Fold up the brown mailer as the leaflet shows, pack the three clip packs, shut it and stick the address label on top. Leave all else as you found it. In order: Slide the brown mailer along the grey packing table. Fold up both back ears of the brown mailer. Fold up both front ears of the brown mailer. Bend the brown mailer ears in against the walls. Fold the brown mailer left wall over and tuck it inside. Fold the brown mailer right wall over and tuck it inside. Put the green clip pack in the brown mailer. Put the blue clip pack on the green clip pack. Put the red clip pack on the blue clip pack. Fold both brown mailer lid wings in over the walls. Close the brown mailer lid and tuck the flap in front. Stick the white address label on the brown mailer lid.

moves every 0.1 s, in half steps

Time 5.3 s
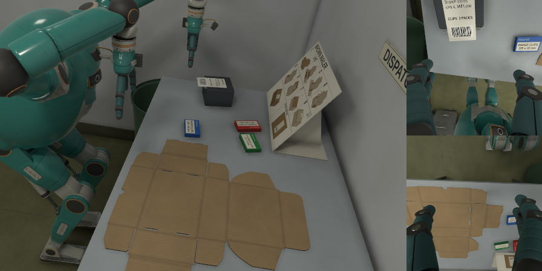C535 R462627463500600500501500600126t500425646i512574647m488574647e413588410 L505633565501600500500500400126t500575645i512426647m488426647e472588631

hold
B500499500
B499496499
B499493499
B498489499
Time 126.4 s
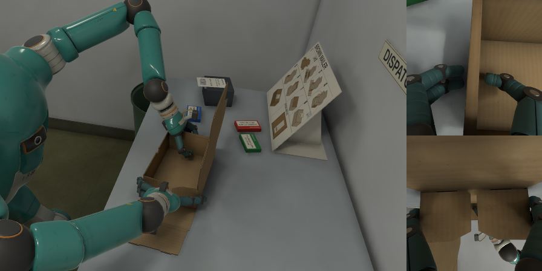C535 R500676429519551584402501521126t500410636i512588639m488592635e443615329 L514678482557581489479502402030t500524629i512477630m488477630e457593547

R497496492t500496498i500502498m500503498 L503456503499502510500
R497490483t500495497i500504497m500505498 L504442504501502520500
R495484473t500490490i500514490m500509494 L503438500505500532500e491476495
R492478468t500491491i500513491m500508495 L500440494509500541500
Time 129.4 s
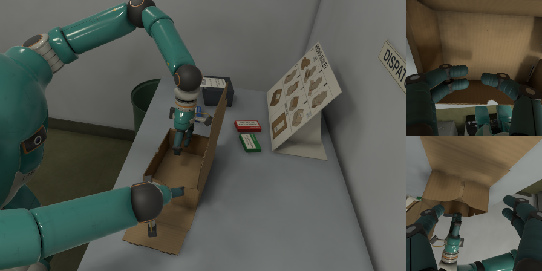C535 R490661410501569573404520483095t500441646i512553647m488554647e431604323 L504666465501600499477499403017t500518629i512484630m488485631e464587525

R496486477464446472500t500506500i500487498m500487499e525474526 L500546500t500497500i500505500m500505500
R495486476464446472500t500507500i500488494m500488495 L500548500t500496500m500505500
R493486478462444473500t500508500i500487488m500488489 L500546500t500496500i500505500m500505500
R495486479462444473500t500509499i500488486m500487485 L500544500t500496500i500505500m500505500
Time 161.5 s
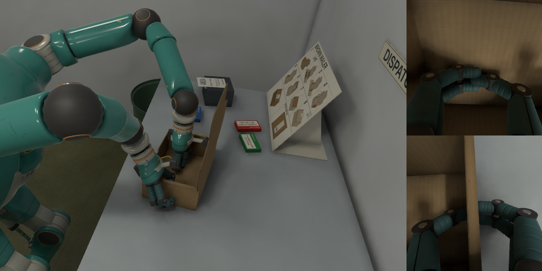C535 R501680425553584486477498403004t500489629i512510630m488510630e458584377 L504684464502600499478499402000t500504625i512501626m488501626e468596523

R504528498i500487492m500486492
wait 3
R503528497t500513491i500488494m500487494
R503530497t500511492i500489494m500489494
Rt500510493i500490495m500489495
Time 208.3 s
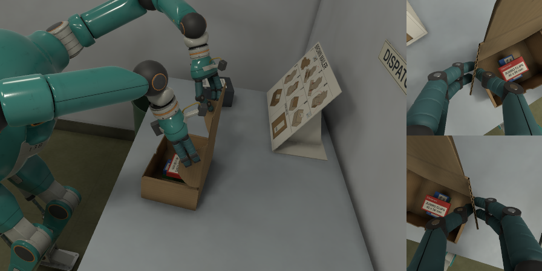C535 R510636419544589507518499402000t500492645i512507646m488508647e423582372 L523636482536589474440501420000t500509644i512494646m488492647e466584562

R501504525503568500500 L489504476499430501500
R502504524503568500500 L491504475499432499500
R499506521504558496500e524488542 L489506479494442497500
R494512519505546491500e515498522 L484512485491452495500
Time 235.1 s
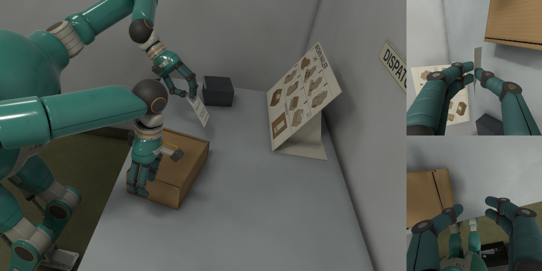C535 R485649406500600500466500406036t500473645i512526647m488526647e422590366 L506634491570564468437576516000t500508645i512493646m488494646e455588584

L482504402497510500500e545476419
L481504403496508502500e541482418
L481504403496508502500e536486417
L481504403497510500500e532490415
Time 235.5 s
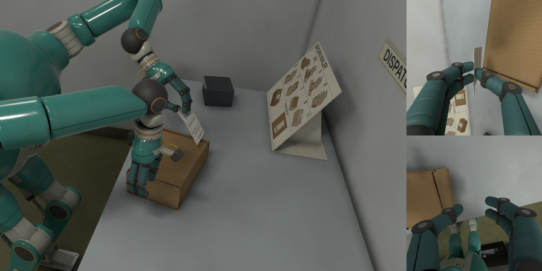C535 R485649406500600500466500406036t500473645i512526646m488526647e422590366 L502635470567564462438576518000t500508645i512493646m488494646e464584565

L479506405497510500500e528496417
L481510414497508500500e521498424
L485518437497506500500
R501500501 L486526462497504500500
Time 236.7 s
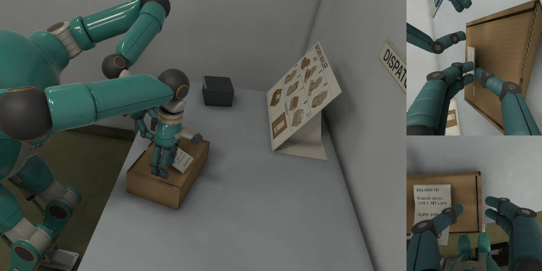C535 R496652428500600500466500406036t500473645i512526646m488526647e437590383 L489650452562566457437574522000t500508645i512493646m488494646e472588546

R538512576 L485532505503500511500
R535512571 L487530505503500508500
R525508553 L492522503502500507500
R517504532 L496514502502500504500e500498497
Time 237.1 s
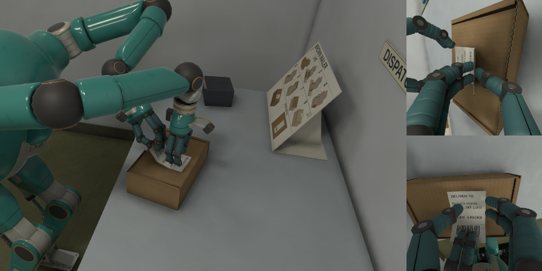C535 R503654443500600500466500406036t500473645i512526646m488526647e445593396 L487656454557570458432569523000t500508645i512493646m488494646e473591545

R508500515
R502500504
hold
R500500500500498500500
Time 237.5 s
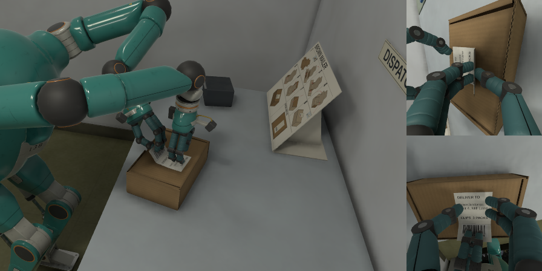C535 R504654445500600500466500406036t500473645i512526646m488526647e446593398 L486657453557571458431569524000t500508645i512493646m488494646e473590545

hold
hold
R499512499 Lt500497499
R497524500 Lt500499500i500501500m500501500
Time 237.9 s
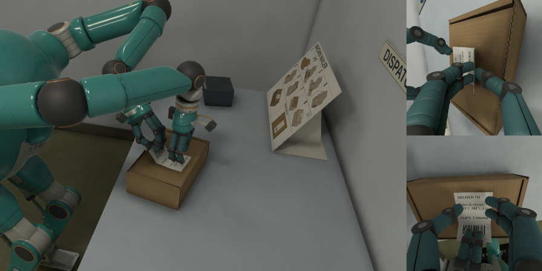C535 R504655445500600500467500406036t500473645i512526646m488526647e446594398 L486657454557571458431569524000t500508645i512493646m488494646e473590545

R496530502 Lt500501500i500499500m500499500
R496528502 Lt500502500i500498500m500498500
R497522500 Lt500504500i500496500m500496500
R500514500 Lt500505500i500495500m500495500
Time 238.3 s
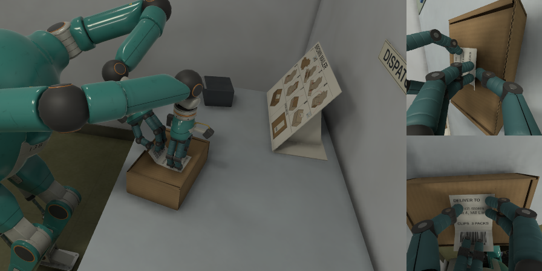C535 R504660445500600500467500406035t500473645i512525646m488526647e446596397 L486657453557571458431569524001t500510645i512491646m488492646e473590545

R500512500 Lt500511500i500491500m500490500
Ri500501501 Lt500511500
Rm500501500 Lt500510500
Ri500502501
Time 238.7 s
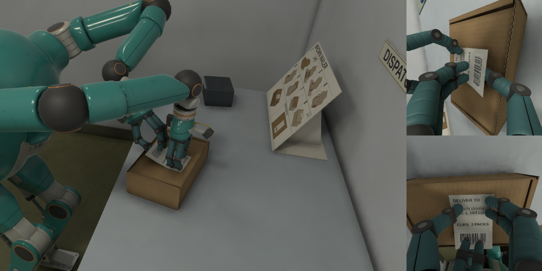C535 R504660445500600500467500406035t500473645i512525646m488525646e446596397 L487657453557571458432569524020t500520645i512483646m488483646e473590545

hold
hold
Rt500500501i500502502 L493500502t500501500
L489500503
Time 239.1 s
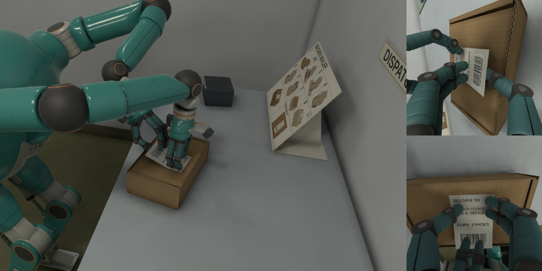C535 R504660445500600500467500406035t500473645i512525646m488526646e446596397 L486657454557571459432569523023t500522645i512482646m488482647e473590545

L480500506t500500501
Rt500499500i500503502 L475498509t500500501
L474496511t500500501
L475496509t500498499
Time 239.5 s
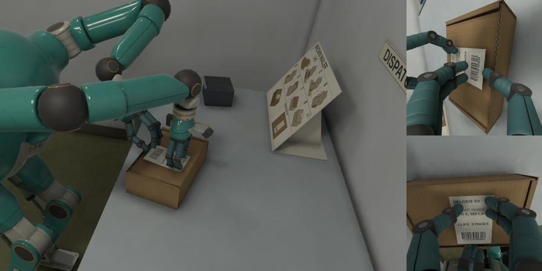C535 R503660445501600500467500406035t500473646i512525646m488526646e446596397 L481657455557571458432569524022t500521646i512482646m488482647e473589545

Ri500504502 L475490512t500498499
L477480519
Rt500499500i500505502 L489470539t500499500
R501508499 L508464559
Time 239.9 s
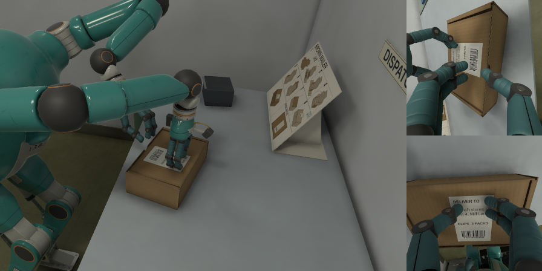C535 R503660445501600500467500406036t500473646i512524646m488526646e446596397 L477651462557571458432569523021t500520645i512482646m488482647e471586550

R500486500 L527466574e464490603
R497464500i500506502 L539470582e455498616
R485462505t500501500i500501500 L543472586e447510620
R468478511i500498499e487476491 L543470586e441518614
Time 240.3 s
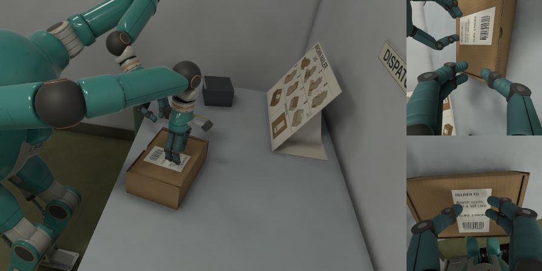C535 R501655446500600500467500406038t500472646i512529648m488526646e445593397 L485645480557571458431569524020t500519645i512482646m488482647e461586574

R461500513i500497499 L541472585e437522600
R464516513 L540474578
R479530508 L531482558
R493534502 L520488537
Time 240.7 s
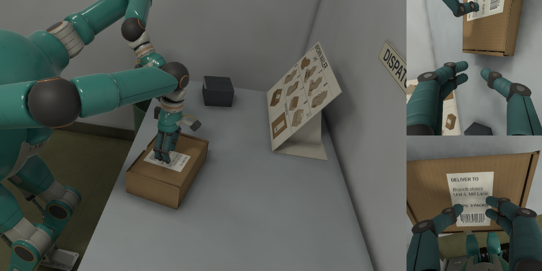C535 R495658448500600500467500406036t500473646i512527647m488526646e443591394 L492640495557571458431569524020t500519645i512482646m488482647e449591592

R500528500 L509496517
R500518500 L503500506
hold
R500506500
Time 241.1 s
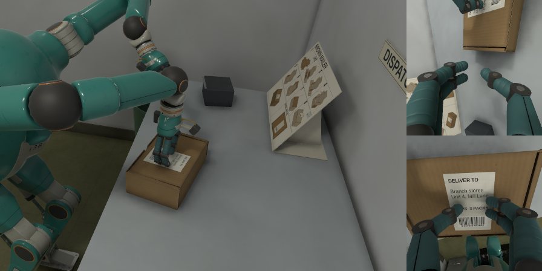C535 R495661448501600500467500406036t500473646i512526646m488526646e444593394 L493640496557571459431569524020t500519645i512482646m488482647e447592594

R501484501 L501500499
R499462501
R483460506
R468478511
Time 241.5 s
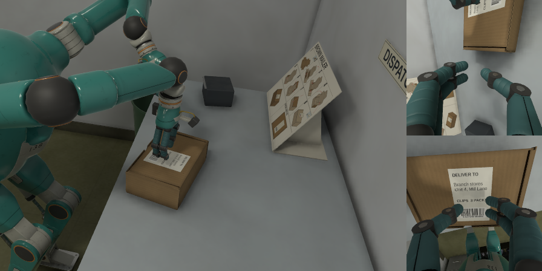C535 R493655449500600500467500406036t500473646i512526647m488526646e443590394 L493640496557571459431569524020t500519645i512482646m488482647e447592594

R461502513
R464518513
R478530507
R492534503e504506501
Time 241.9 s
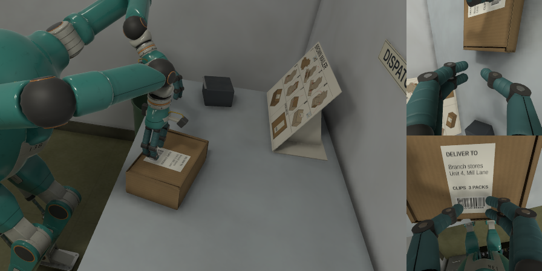C535 R487659451500600500467500406036t500473646i512526647m488526646e441590392 L493640496557571459431569524020t500519645i512482646m488482647e447592594

R499528501
R501516501
hold
R501504499
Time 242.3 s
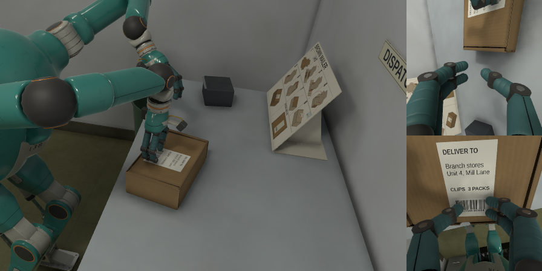C535 R486661451500600500467500406036t500473646i512526646m488526646e442590392 L493639496557571459431569524020t500519645i512482646m488482647e447592594

R500484500
R501460499
R500454494
R495464485
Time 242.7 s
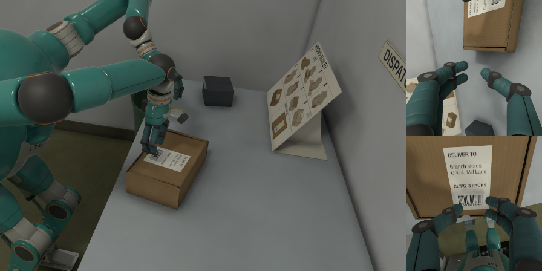C535 R486654451500600501467501406036t500473646i512526647m488526646e441588392 L493640496557571459431569524020t500519645i512482646m488482647e447592594

R490468455
R485460428
R478460409e449486434
R474466399e442490430
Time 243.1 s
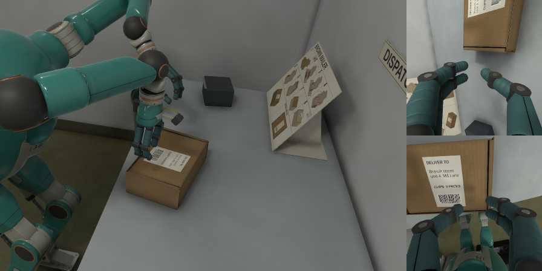C535 R483646434500600501467501406036t500473646i512526647m488526646e433585381 L493640496557571459431569524020t500519645i512482646m488482647e447592594

R473470396e439494433
R478470403
R483478427
R488486454
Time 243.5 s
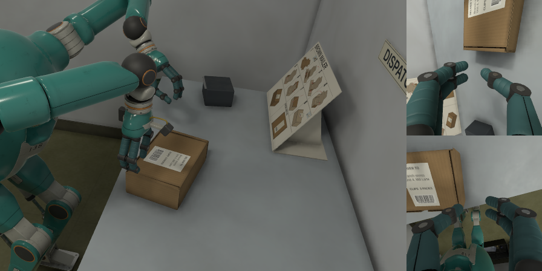C535 R478640416500600501467501406036t500473646i512526647m488526646e421585368 L493639496557571459431569524020t500519645i512482646m488482647e447592594

R495494479
hold
hold
hold
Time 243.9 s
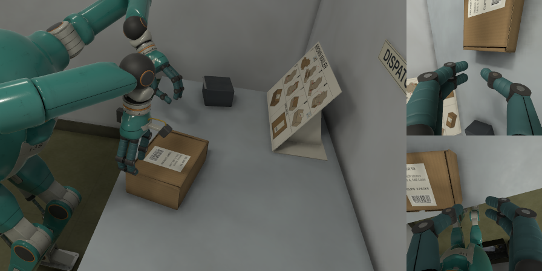C535 R478640414500600500467500406036t500473646i512526647m488526646e420585367 L493640496557571459431569524020t500519645i512482646m488482647e447592594

hold
hold
hold
hold
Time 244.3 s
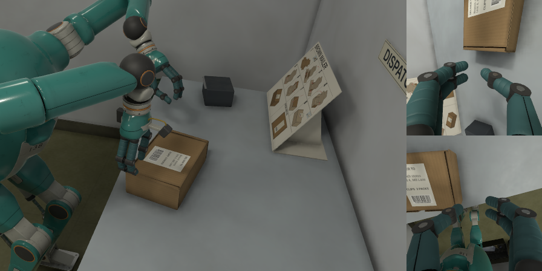C535 R478640414500600500467500406036t500473646i512526647m488526646e420585367 L493640496557571459431569524020t500519645i512482646m488482647e447592594

done
